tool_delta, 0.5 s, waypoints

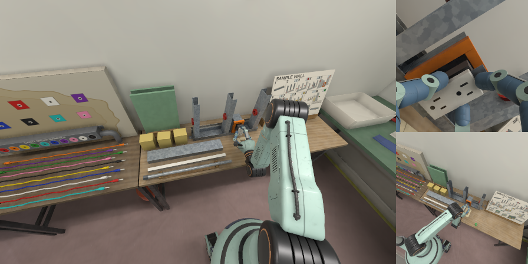R 266 658 558, -11 -4 99, 86 -50 8, 34, tips 0 -25 146, 21 12 145, -22 13 146. Base. Head -12 50. Camera 759, 0 77 64, 100 0 0

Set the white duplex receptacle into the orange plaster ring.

R500497505500500500485t500511496i489494496m514491494 B500500500 E503500
